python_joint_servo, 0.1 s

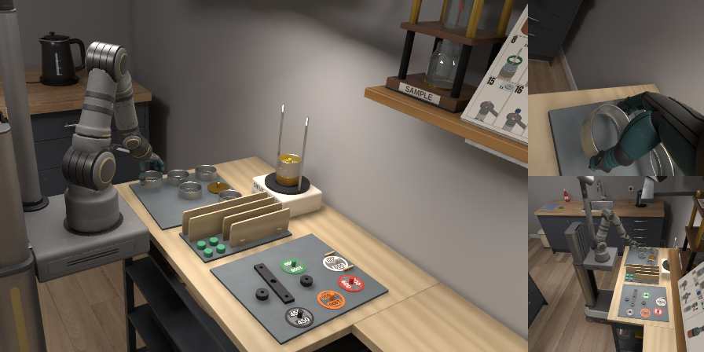R joints -37 17 12 137 -122 18 138, 330 268 890, 0 0 -100, 89 47 0, 71, tips 13 -1 104, 21 83 105, 5 82 105. Torso joints 580. Base. Camera -255 -1155 1663, 54 72 -44, 82 -56 8
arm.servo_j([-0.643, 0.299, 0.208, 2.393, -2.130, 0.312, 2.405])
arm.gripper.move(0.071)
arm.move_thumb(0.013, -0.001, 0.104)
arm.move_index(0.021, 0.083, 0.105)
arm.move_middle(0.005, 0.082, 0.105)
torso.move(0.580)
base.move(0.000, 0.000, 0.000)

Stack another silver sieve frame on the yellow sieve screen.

arm.servo_j([-0.652, 0.190, 0.085, 2.379, -1.845, 0.199, 2.077])
arm.gripper.move(0.056)
arm.move_thumb(0.013, 0.023, 0.104)
arm.move_index(0.020, 0.070, 0.106)
arm.move_middle(0.005, 0.070, 0.105)
